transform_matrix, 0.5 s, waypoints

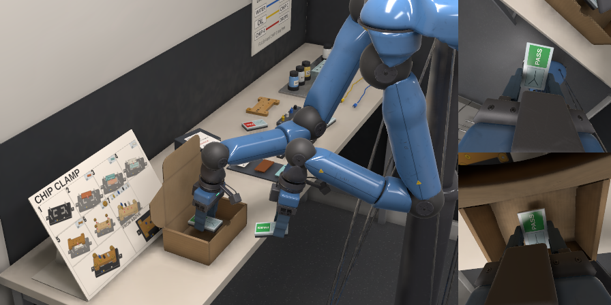R 515 92 59, 16 -7 -98, -39 -92 0, 49. L 303 200 130, 20 0 -98, 0 -100 0, 49. Base. Camera 280 1666 1160, 9 -87 -48, -99 -10 -1
right matrix: 0.906 -0.392 0.158 0.515 -0.386 -0.920 -0.071 0.092 0.173 0.003 -0.985 0.059; gripper: 0.049
left matrix: 0.980 0.001 0.199 0.303 0.002 -1.000 -0.002 0.200 0.199 0.002 -0.980 0.130; gripper: 0.049
base: 0.000 0.000 0.000

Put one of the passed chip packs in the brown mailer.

right matrix: 0.906 -0.391 0.161 0.520 -0.385 -0.920 -0.068 0.089 0.175 0.000 -0.985 0.019; gripper: 0.045
left matrix: 0.978 -0.006 0.209 0.303 -0.007 -1.000 0.002 0.200 0.209 -0.004 -0.978 0.131; gripper: 0.045
